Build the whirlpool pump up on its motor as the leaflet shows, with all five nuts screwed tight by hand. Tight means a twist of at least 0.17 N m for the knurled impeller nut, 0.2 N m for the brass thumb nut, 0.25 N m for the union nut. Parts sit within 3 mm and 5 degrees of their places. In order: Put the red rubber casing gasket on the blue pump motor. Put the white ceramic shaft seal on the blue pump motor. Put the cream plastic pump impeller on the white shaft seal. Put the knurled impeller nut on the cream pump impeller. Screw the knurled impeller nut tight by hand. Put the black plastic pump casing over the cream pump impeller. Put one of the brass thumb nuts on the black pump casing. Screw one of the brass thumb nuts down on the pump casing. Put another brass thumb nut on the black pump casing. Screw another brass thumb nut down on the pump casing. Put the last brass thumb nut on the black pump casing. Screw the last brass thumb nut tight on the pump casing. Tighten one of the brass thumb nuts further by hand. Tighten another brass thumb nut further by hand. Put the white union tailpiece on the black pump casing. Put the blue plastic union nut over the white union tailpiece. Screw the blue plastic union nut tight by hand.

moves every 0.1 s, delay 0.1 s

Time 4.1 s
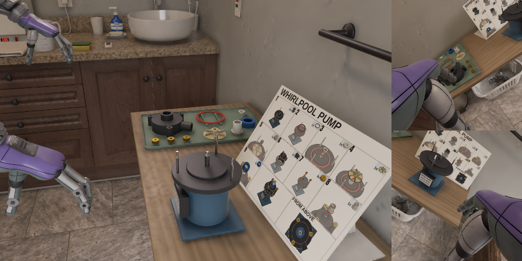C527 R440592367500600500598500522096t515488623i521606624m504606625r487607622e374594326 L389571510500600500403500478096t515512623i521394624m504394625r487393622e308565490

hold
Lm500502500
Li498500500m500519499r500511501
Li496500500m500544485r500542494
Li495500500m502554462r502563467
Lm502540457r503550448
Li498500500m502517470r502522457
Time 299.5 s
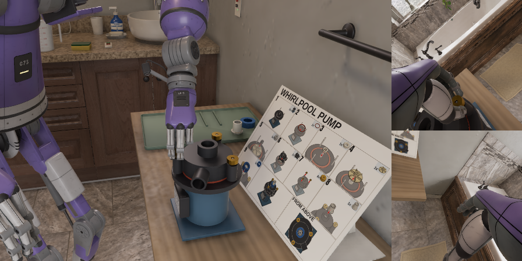C527 R429592351500600500589500455096t515488623i521606624m504606625r487607622e354586389 L490597420499600501496499600018t515470624i523437625m506437625r490457556e490501501

L503500498499513500500
L503500499500514500500t498483495i500503499m500507498
L503500499500513500500t498487496m500505498e505534517
Lt499496499i500501500m500502499
Lt500501500i499500500m500500499
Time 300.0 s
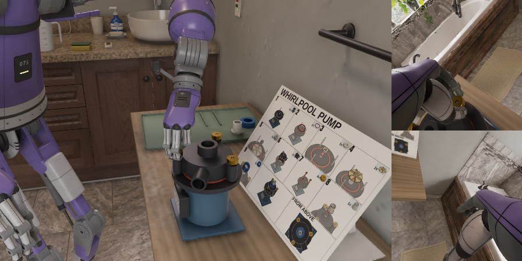C527 R429592351500600500589500455096t515488623i521606624m504606625r487607622e354586389 L490597420500600500518500598018t516471624i524438624m506437625r490457556e492512507

L503500498500494500500t500501500i499499500m500499500
L502500498500488500500t499502500i500498500m500498500e497477489
L502500499500484500500i500498500m500497500
L500499500500484500500t499501500i500497500m500497500e493467480
L499501501500484500500i500499500
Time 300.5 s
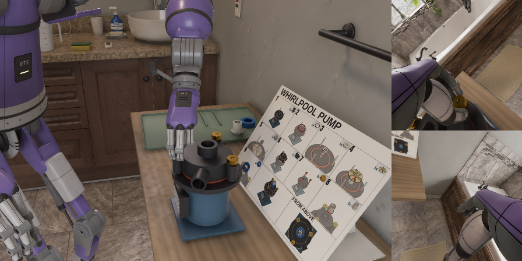C527 R429592351500600500589500455096t515488623i521606624m504606625r487607622e354586389 L491597420500600500502500600025t516474624i523435625m506434624r490457556e491506504

L499500500500485500500
L500500500500484501500i500499500m500499500r500501503
L501500501500475500500m500499501r500501505
L501500500500460500500i500498501m500498501r500501505
L501500500500449499500i501498501r500501505e502533497
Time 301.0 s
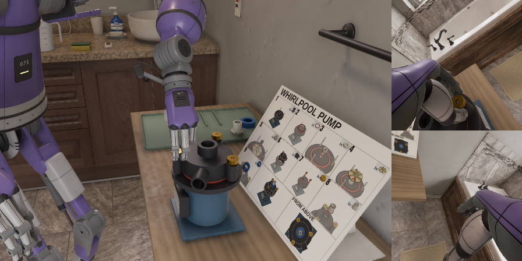C527 R429592351500600500589500455096t515488623i521606624m504606625r487607622e354586389 L491597420500600501467499594027t516475624i523433625m506432625r490458560e492509506

L502499499500444499500r500501505
L500499499499442499500e497517465
L499500500500440500500
L499500500501441500500t499500500e490515452
L499501500501442500500e486511451
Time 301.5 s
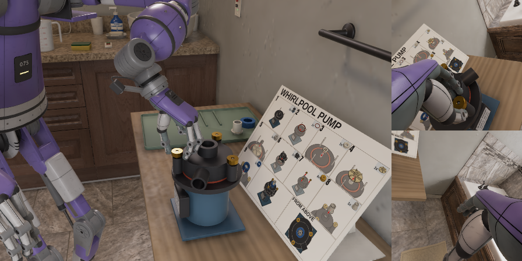C527 R429592351500600500589500455096t515488623i521606624m504606625r487607622e354587389 L491597420499600499403499523029t515475624i524432626m506431625r490459565e491522496

L499501500501441499500
L500501501501441500500m500499500e482516459
L499501501501441501500
L499500500501442501500e482506465
L498501500501452500500e484498471
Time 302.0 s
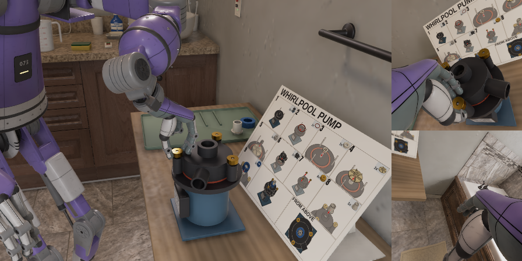C527 R429592351500600500589500455096t515488623i521606624m504606625r487607622e354586389 L491597420499600499431499428029t514476625i524432626m506431625r490459565e483529476

L499499499501474499500e491500486
Le497509498
Lt500495500i500506500m500504500
Lt500494500m500505500e500507503
Lm500505500
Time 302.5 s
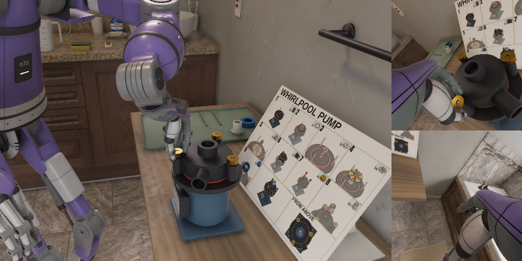C527 R429592351500600500589500455096t515488623i521606624m504606625r487607622e354587389 L491597420500600500458500409024t515473625i524435626m506433625r490459565e479532469

L500500500500501500500t501497499i499502499m500500499
L501500500500509500500t501492498i499504499m500501499r500500499
L501500500499530500500t502487496i499506498m500504498r500500497
L501500500499549500500t502483495i499508498m500506498e516484523
L501500501500557500500r500500497
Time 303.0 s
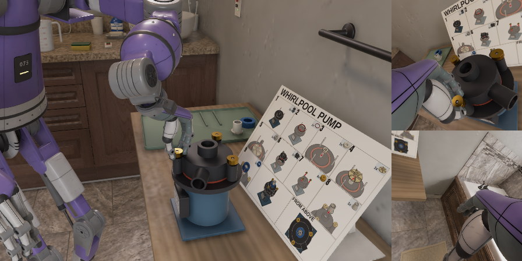C527 R429592351500600500589500455096t515488623i521606624m504606625r487607622e354587389 L491597420500600500436500424018t515470624i524438625m506436624r490459563e481532471

L501500500500558500500t501483495i499508498m500507498r500500497
L501500500500559500500t500484495m500506498e517479538
L501500500500559500500t500485496i499506498r500500497
L501500500500560500500t500486496m500504498e513480545
L501500500500560500500t500487496i499505498r500499497
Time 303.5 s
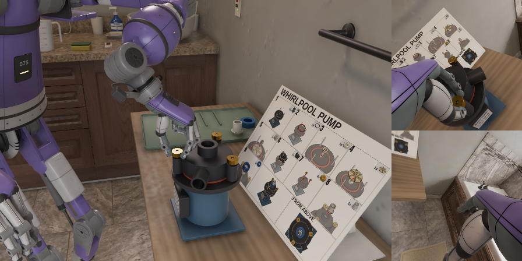C527 R429592351500600500589500455096t515488623i521606624m504606625r487607622e354586389 L491597420500600500401500516018t515471624i524439625m506437624r490459559e489522488

L501500500499558500500t500488497i499504499m500503499e507483544
L501500500499558501500
L501501500500557501500t500487497m500504499r500499499e500475520
L501501500500551501500i499506498
L501500499499535500500
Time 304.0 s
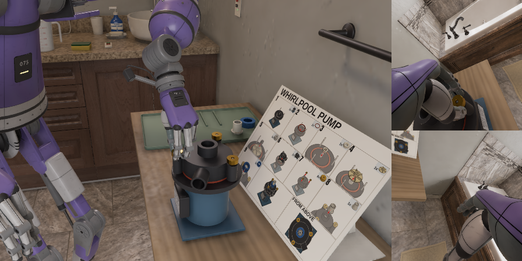C527 R429592351500600500589500455096t515488623i521606624m504606625r487607622e354586389 L491597420500600501462499593018t515470624i524438626m506437624r490458556e492512506

L502500499498518500500t500490497i499505498
L501500499499511501500m500503499
L501500500500509501500
L500501500501510501500m500504499e492480479
L501500498500509500500t499487496i499506498m500505498e496491488
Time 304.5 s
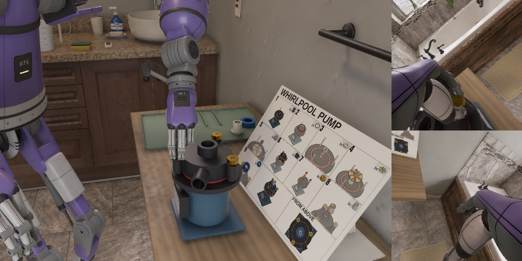C527 R429592351500600500589500455096t515488623i521606624m504606625r487607622e354586389 L491597420499600500493500600018t515470624i524438625m506436625r490457556e489500500

L500500497499509499500t500486496i499507498m500506498
L501500499499509499500e510532526
L502500499500510500500i499505499
L502500499500510500500
L501500499500510500500
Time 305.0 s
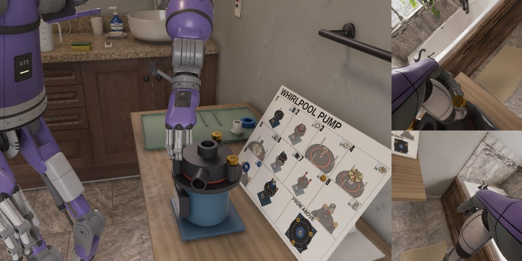C527 R429592351500600500589500455096t515488623i521606624m504606625r487607622e354586389 L491597420500600500510500600018t515471624i524439625m506438624r490457556e491507504

L501500499500508500500t499486496m500504498e502521510
L502500499500505500500
Lt498487497i500504499m500503499
hold
hold
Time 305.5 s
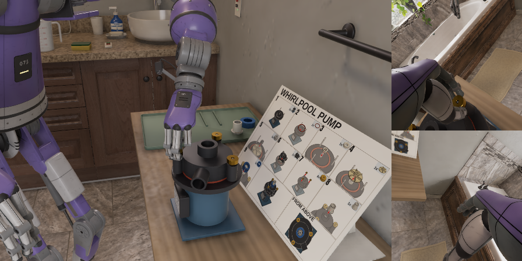C527 R429592351500600500589500455096t515488623i521606624m504606625r487607622e354586389 L491597420500600500519500598018t515471624i524439625m506437624r490457556e492515508

Lt499492498i499503499m500502499
L501500499500498500500t500498500i499501500m500501500
L501500499500492500500t500501500i500499500m500499500
L502500499500485500500t500501500i500498500
L501500500500481500500t500502500i500498500m500498500e496470485
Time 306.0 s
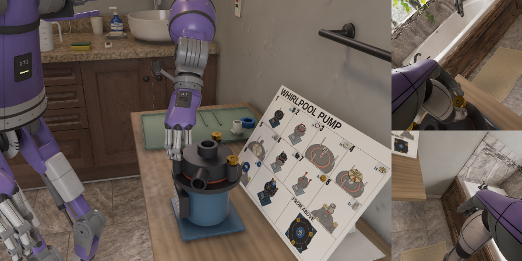C527 R429592351500600500589500455096t515488623i521606624m504606625r487607622e354586389 L491597420500600500512500599021t515473625i524438626m506437625r490457556e492513508

L499500500500481500500i500498500m500497500e497481491
L498500500500481500500t500503500i500497500m500497500
L499500500500477500500e504528518
L501501501500465500500e504546519
L503500501500452500500t500500499i500498499m500499500r500501504
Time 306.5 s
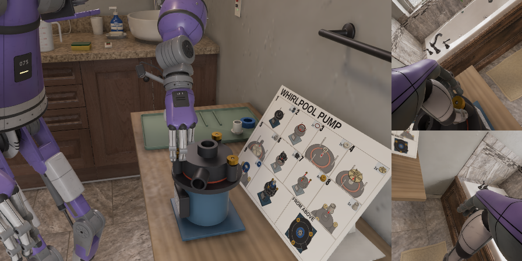C527 R429592351500600500589500455096t515488623i521606624m504606625r487607622e354586389 L490597420499600501475499597028t515476625i524433626m506433625r490457556e492509507

L503498499499445499500i500498500r500501505
L501499499500443499500t500499500m500498501r500501505e498522469
L500500499500442499500r500501505
L500500500501441499500i499500500r500501505e491516451
L499500500501441500500e488510449
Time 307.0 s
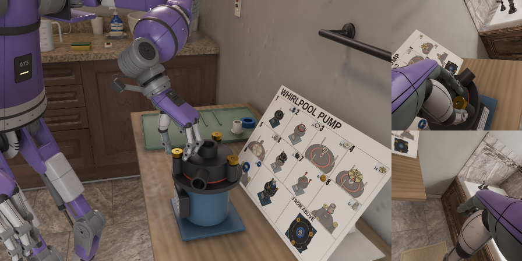C527 R429592351500600500589500455096t515488623i521606624m504606625r487607622e354587389 L492597420499600499406500534030t515476625i524431626m506431625r490459563e491526500

L499500500501442500500
L499501501501442500500e483516457
L499501502501440500500e481510458
L498501501502441500500e481497460
L498500500501445500500t500496500i500503500m500503500e483487464
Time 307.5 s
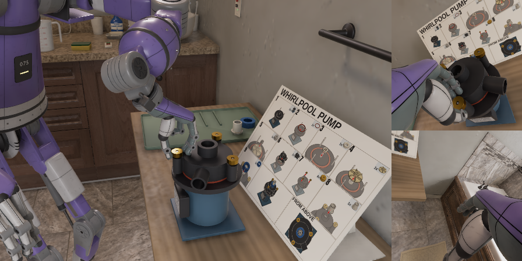C527 R429592351500600500589500455096t515488623i521606624m504606625r487607622e354586389 L491597421500600499424499435030t515476625i523431625m506431625r490460566e484532478

L499499499501463500500t500494500i500505500m500505500
L500499499500485500500t500494500i500505500m500505500e495494491
Lt500499500i500505500m500505500
L501499501500503500500t501494498i500502499m500502499
L501500500500519500500t502481494i499507497m500507496r500500498
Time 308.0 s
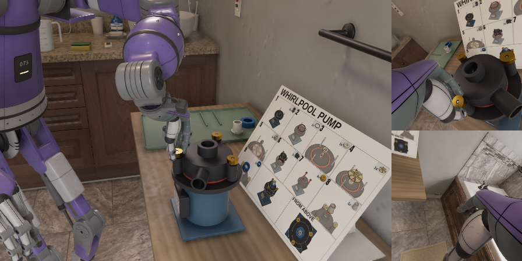C527 R429592351500600500589500455096t515488623i521606624m504606625r487607622e354586389 L491597420500600500458500409021t515473625i524437626m506437626r490460566e479529468

L501500500500538500500t503470489i498512496m499511495r500500497
L501500500500549500500t503467487i498514495m499513494e514482522
L502499500500552500500t503467486i498515495m500514494r500500497
L502499500500552500500t503468486m500513494r500500497
L502500500500553500500t503470487i498514495m500512495e515481533
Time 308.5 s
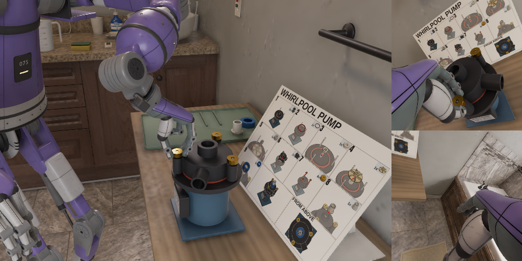C527 R429592351500600500589500455096t515488623i521606624m504606625r487607622e354586389 L491597420500600500409500458017t516470624i524438625m506438624r490460562e484523475

L502500500499552500500t502471488i498512495m500511495r500500497
L502500500499551500500t501473489i498511496m500510496e512483538
L502499499499553500500t501474490m500509496r500499497
L502499499500553500500t500475490e507485539
L502500499500552500500t500475491i498510497
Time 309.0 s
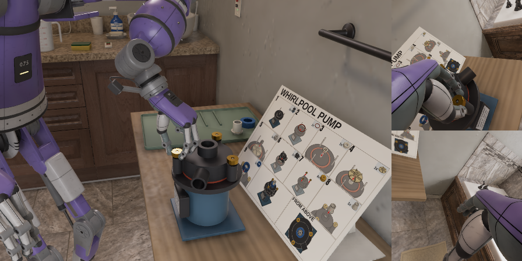C527 R429592351500600500589500455096t515488623i521606624m504606625r487607622e354587389 L491597420500600500411500546017t516470624i524438625m505438624r490459558e491515494

L502500499499553500500t500476491r500499499e501482526
L501500499499551501500
L500500499500550501500
L500500498499537500500
L501499498498520500500t498475491i498512496r499499499e491475479
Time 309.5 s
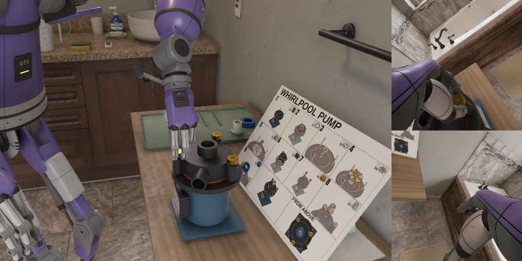C527 R429592351500600500589500455096t515488623i521606624m504606625r487607622e354586389 L491597420500600501480499598016t518469624i524437625m505439624r490458556e490503502

L500499499499511501500e494487485
L500500499500508500500e496494491
L500500497500508499500t496475491e503509505
L500499497500509499500
L500500498500514501500t495475490m501506497
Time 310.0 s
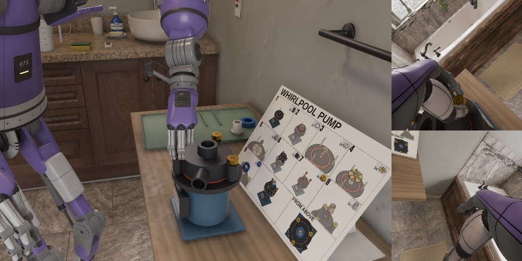C527 R429592351500600500589500455096t515488623i521606624m504606625r487607622e354586389 L491597420501600500499500600016t518470624i523438625m505440624r489457555e488497497

L500499499500519501500
L500499499499515501500t494475491m501506498
hold
hold
Lt493476490i498511496
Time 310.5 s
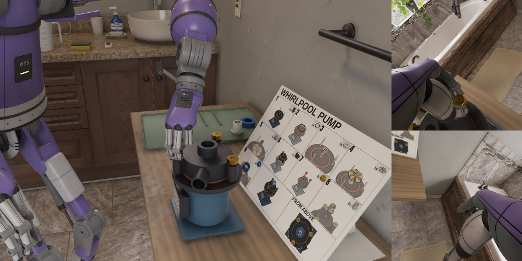C527 R429592351500600500589500455096t515488623i521606624m504606625r487607622e354587389 L491597420500600500519500598017t518470624i524437625m506439624r489457555e492513508

Lt496481493i499509497m500505498
Lt498493498i500503499m500502499
L499499499500500500500t501500500i500499500m500499500
L499499499500496500500t500501500
L499500499500491500500t500501500i500498500m500498500
L500500499500487500500t500501500i500497500m500497500
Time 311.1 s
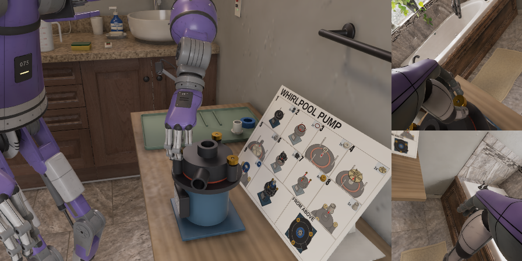C527 R429592351500600500589500455096t515488623i521606624m504606625r487607622e354587389 L491597420500600500517500599020t518472625i524436625m506438625r489457555e492512507

L500500499500487500500t500503500i500495500m500495500r500501501
L500500501501487500500t498503499i500497500m500495500r500501505e492470478
L499500501501488500500r501503506e496486490
L499500501500486500500t498500500m500498501r501502507
L499501501500477501500r500501505
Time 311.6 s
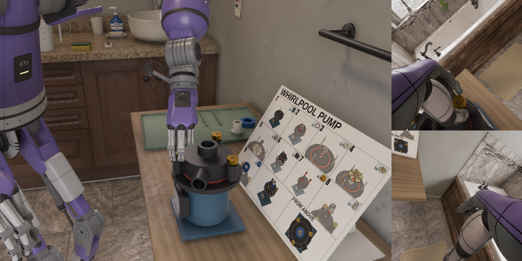C527 R429592351500600500589500455096t515488623i521606624m504606625r487607622e354586389 L491597420500600501495499600029t516476624i524432625m506432625r490459560e489500500

L502500500500465500500r500500504e507540522
L503499499500457499500
L502498498499454499500t500498500m500501500e501526493
L502499500499465499500t500494500i500504501m500506500
L500500500500484499500
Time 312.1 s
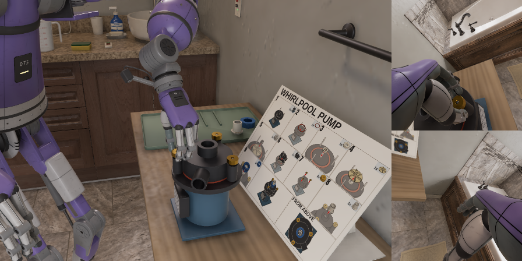C527 R429592351500600500589500455096t515488623i521606624m504606625r487607622e354586389 L491597420499600500439499579029t515475625i524432625m506431626r490460566e492516506

Lt500500499i500505500m500506500
Lt500497499m500501499
L500501500500507500500t501488497i499506498m500504498r500500499
L500500500500515500500t502478494i498509497m499508496r500500497
L501500500500521500500t502482495i499507497m499507497
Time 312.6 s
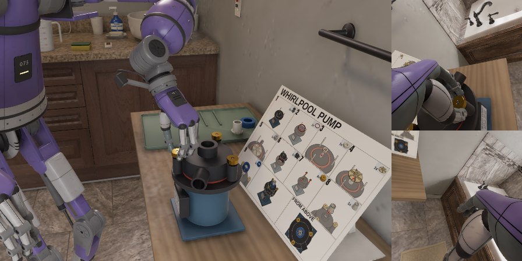C527 R429592351500600500589500455096t515488623i521606624m504606625r487607622e354587389 L491597420500600500431500572020t515473624i524438625m506438625r490460565e492518505

L501500500500523500500t502480494i499509497m500508497r500500497e500489508
L501500499500524501500t501477492i499511496m500508496r500500497
L500500499500524501500t499474491i498512496m500509496
L500500499500524500500t498471488i498513495m500510495r500500497
L499500499499523500500t497469487i497515495m500511495e499490498
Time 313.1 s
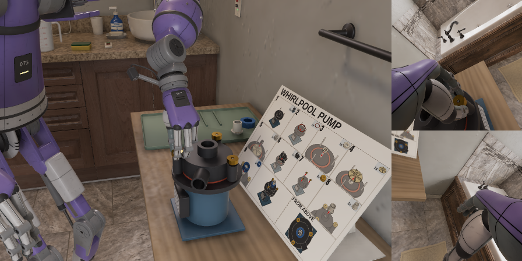C527 R429592351500600500589500455096t515488623i521606624m504606625r487607622e354586389 L491597420500600501464499593016t519470624i524438625m506440624r490460561e492512508

L499500499499523500500t496470488r500499497e499494498
L499500499500524500500t494471488i498515495m500510496e500502501
L499500498500524500500t493473489m500509496r500499498
L499500499500524500500t492475490i498514495m500508496r500499499
L499500499499518500500t491476491i498512496m500507497r500499499
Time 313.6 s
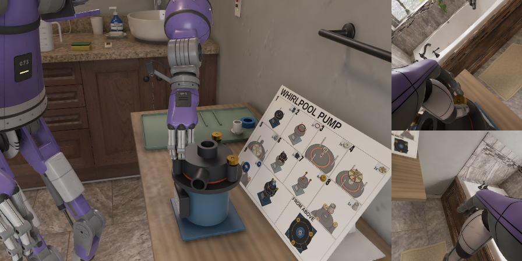C527 R429592351500600500589500455096t515488623i521606624m504606625r487607622e354586389 L491597420500600501503499600015t521469624i524438625m506441624r490459557e492511508

Lt490478491m500506497r500498499
Lt489478492i498511496
Lt489479492i498511496m501505498
Lt495482494i499510497
Lt495491498i500505499m500502499
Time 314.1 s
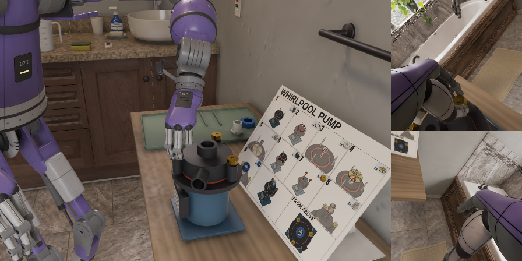C527 R429592351500600500589500455096t515488623i521606624m504606625r487607622e354586389 L491597420500600500518500598016t520470624i523437625m505441624r490456555e492516509

Lt501500500i501500500m499500500
L498500499501494500500t500501500i500499500m499499500e500490495
L499500500501486500500i500498500m500498500e498474488
L499500500500481500500t499501499i499497500m500497500e497471487
L499500501500479501500t499503499i500496500m500496500e498485495
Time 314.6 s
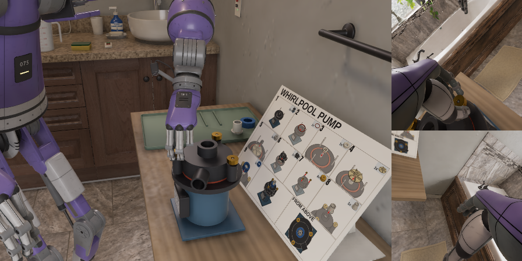C527 R429592351500600500589500455096t515488623i521606624m504606625r487607622e354587389 L491597420500600500506500600021t521473625i524436625m505439624r490456555e492512507

L497502501500475501500t497503500i500496500m501494501r500502504e502515510
L500500500500467500500t496502500m501495501r500501505e503535518
L502499500500460499500t496500501m501496501r500501505
L503498499500455499500r500501505
L502499499499459499500t498496500i500504500m501504500r500502506
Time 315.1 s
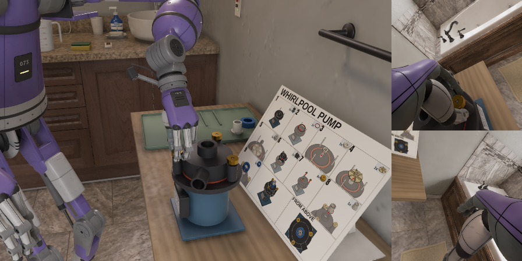C527 R429592351500600500589500455096t515488623i521606624m504606625r487607622e354586389 L491597420500600501453499588029t517476624i524431625m506432625r490458561e492518510

L501500499499475499500t499494500i500505500e500509489
L500500500t499494500i500505500m500505500
Lt500499500i500505500m500505500
L500500500500503500500t500496499i499501500m500501500
L501501500500511500500t501483495i499506498m499506497r500500498
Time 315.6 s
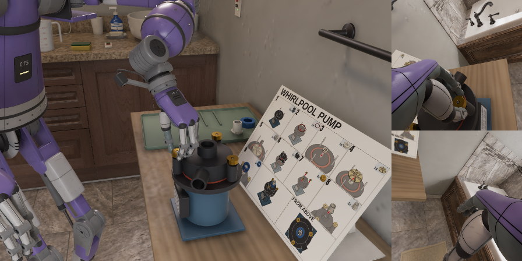C527 R429592351500600500589500455096t515488623i521606624m504606625r487607622e354587389 L491597420500600500429501570021t515473625i524438626m507438626r490460566e492523507

L500501500500518500500t502474491i498510496m499509495r500500497
L501500500500522500500t502477492i499509497r500500497
L501500499500524500500t501475491i498510496m500509496r500500497
L500500499500524500500t499472490i498512496m500510496r500500497e500485503
L500500499500524500500t498470488i498514495m500510496r500500497
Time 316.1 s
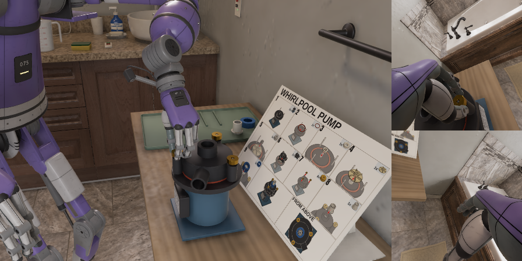C527 R429592351500600500589500455096t515488623i521606624m504606625r487607622e354587389 L491597420500600500456500590017t520470624i523438625m506440624r490460562e492521511

L499500499500524501500t496471488r500500497
L499500499500524501500t494473489i498514495m500509496r500499497
L500500499500524500500t492474490i498513495r500499497e499489494
L501500499500523499500t491476491i498511496e500501498
L501500499500523500500t489477491i499511496m501508496r500499499
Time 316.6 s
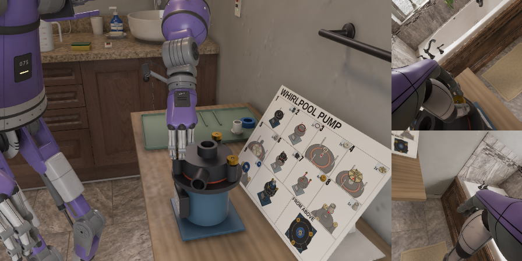C527 R429592351500600500589500455096t515488623i521606624m504606625r487607622e354586389 L491597420500600500495500600015t523469624i523439625m505440624r490459557e492512509

L501499499500522500500t487478491r500499499
L501499500500514500500t485478491i499510496m501507497r500499499
Lr500499499
Li498512496
Lt491476491
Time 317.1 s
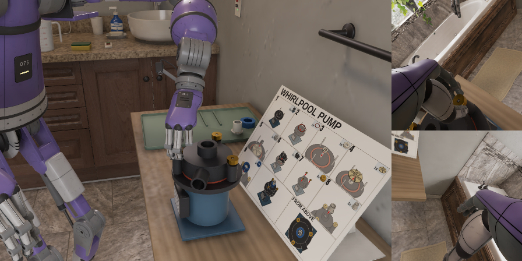C527 R429592351500600500589500455096t515488623i521606624m504606625r487607622e354586389 L491597420500600500518500598017t518470624i524437625m506440624r490457556e492517510

Lt495484495i499508498m500505498
Lt498496499i500502499m500501499
L499500499500498500500t500501500i500499500m500499500
L499500499500489500500t500501500i500498500m500498500e499480492
L499500500500482500500t499501500i500498500m500498500
L499500500500479501500t499501499i500497500m500497500e498481494
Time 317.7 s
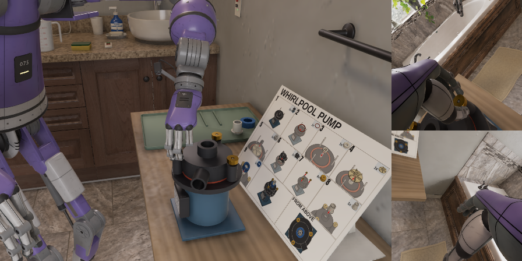C527 R429592351500600500589500455096t515488623i521606624m504606625r487607622e354586389 L491597420500600500512500599021t519473625i524436625m506439624r490457556e492514509

L498501500500476501500t499502499m500496500e501510508
L499501501500468500500t500503499m500497500e502533516
L501501501500460500500t500502500
L503497499499455499500t499501500m500498500r500501503
L502498499500457499500t497499500i500502500m500500501r500503511
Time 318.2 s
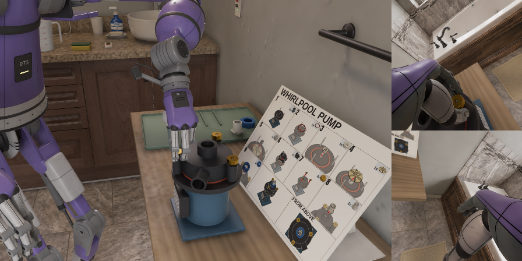C527 R429592351500600500589500455096t515488623i521606624m504606625r487607622e354586389 L491598420499600501463499593027t518476624i524433625m506434624r490457555e492519511

L501499499500471499500t497492500i500504500m500503501
Lt498489501
L500501500500498500500t499497501i500504501m500504501
L500501500500501500500t500503499i500504500m500505500e501496499
L501501500500509500500t500500499i500502500m500502500
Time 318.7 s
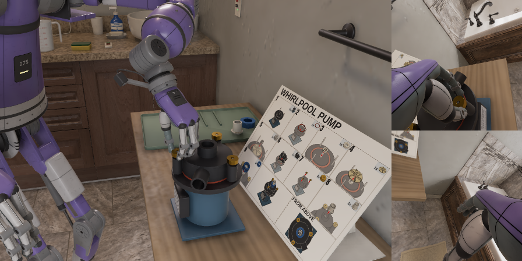C527 R429592351500600500589500455096t515488623i521606624m504606625r487607622e354586389 L491597420500600500429500570021t515472625i524437625m506437625r490460566e492525508

L501501500500517500500t501483496i499504498m500504498r500500498
L500500501500522500500t502470491i498508497m500508496r500500497
L500500500500523500500t504461484i497514494m499514493r500500497
L501500499500523500500t502465485i497516494r500500497e500487504
L500500498500524500500t500467486i498516494m500513493r500500497
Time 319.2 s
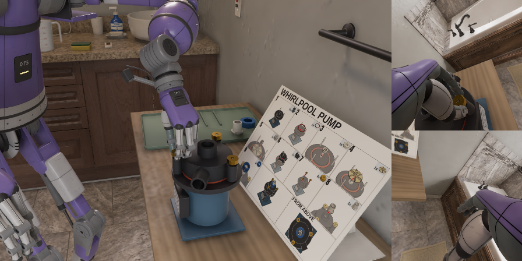C527 R429592351500600500589500455096t515488623i521606624m504606625r487607622e354587389 L491597420500600500451500587016t518470624i524438625m505439625r490460564e492522511

L500500499500524500500t497469487i498515494m501511494r500500497
L499500499500524500500t495470488i498514495m501509496r500500497
L498500499500524500500t492472489m501508496r500499497
L499500499500524500500t490474490r500499497
L501500499500523500500t490475490i498512496
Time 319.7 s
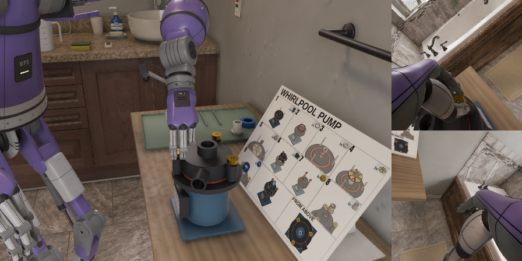C527 R429592351500600500589500455096t515488623i521606624m504606625r487607622e354586389 L491597420500600501490499600015t523468624i524438625m506439625r490460559e492514510

L501500499499522500500t488476491i498511497r500499498
L501500499499515500500t486477491m500509496
Lt485476490i499511496r500499499
Lt489477491m500507497r500499499
Li499511496
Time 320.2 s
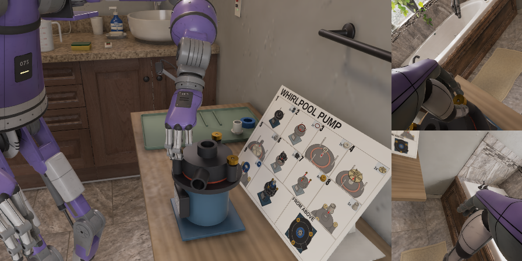C527 R429592351500600500589500455096t515488623i521606624m504606625r487607622e354586389 L491597420500600500519500598016t519470625i524437626m506440624r490458556e492517510

Lt495483495i499507498m500505498
Lt498494498i499502499m500502499
Lt501500500i500499500m500499500r500501501
Lt500501500i500499500m500498500
Lt499501500i500498500m500497500
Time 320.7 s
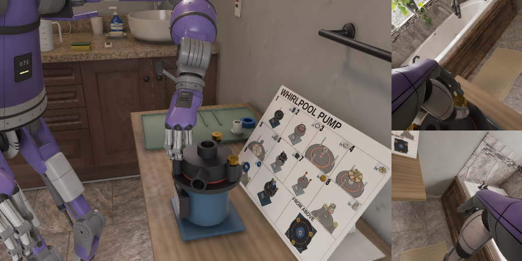C527 R429592351500600500589500455096t515488623i521606624m504606625r487607622e354586389 L491597420500600500519500598020t520473625i525437625m506439624r490458556e492517510

Lt499501499i500497500m500497500
Lt498504499i500494500m500494500r500500501
L500500500t497504499r500501505
Lt497503500i499497500m500495501r500502506
Lt498500500r500501506
